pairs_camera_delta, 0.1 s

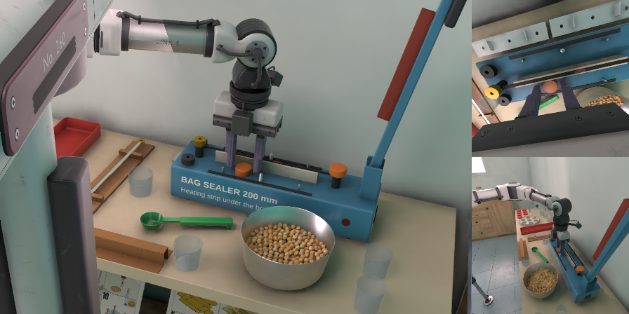R 15 8 1168, -6 85 52, 95 21 -23, 38. Base. Camera 710, 7 -85 -52

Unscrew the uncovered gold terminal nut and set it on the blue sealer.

position x=-2 y=-18 z=-9 rotation rx=-0.4 ry=+4.7 rz=+2.9 grip=-5 | base forward=+0 left=+0 turn_left=+0.0
